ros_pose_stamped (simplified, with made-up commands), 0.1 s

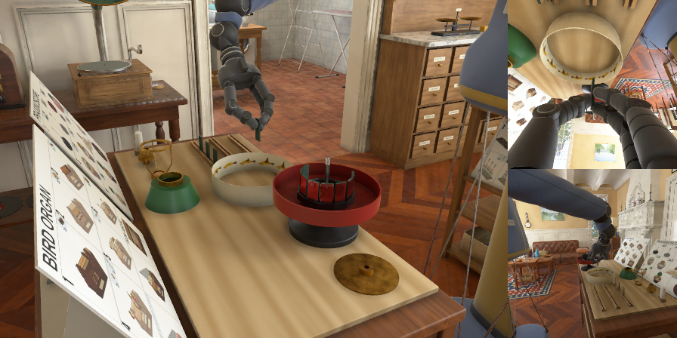R 738 -200 165, -8 74 -67, -99 -11 0, 0, tips 0 -10 176, 15 10 178, -15 9 177. Camera 1069 731 493, -30 -86 -42, -94 33 0
pose: {position: {x: 0.7380, y: -0.2004, z: 0.1654}, orientation: {x: -0.681, y: 0.608, z: 0.304, w: 0.272}}
gripper: {position: 0.0000}
thumb: {thumb_x: 0.0000, thumb_y: -0.0102, thumb_z: 0.1755}
index: {index_x: 0.0152, index_y: 0.0102, index_z: 0.1775}
middle: {middle_x: -0.0152, middle_y: 0.0091, middle_z: 0.1775}

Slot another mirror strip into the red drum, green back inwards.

pose: {position: {x: 0.7173, y: -0.1482, z: 0.1692}, orientation: {x: -0.676, y: 0.605, z: 0.314, w: 0.279}}
thumb: {thumb_x: 0.0000, thumb_y: 0.0179, thumb_z: 0.1589}
index: {index_x: 0.0152, index_y: -0.0128, index_z: 0.1664}
middle: {middle_x: -0.0152, middle_y: -0.0129, middle_z: 0.1665}
